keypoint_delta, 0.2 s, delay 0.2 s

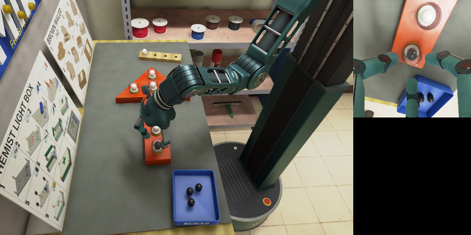R -21 635 470, 0 100 0, 100 0 -5, 46, tips 0 -32 152, 27 16 152, -27 15 152. Base. Camera 751, 4 76 65, 100 -6 0

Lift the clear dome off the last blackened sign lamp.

R500523500t500500500i500500500m500500500 B500500500
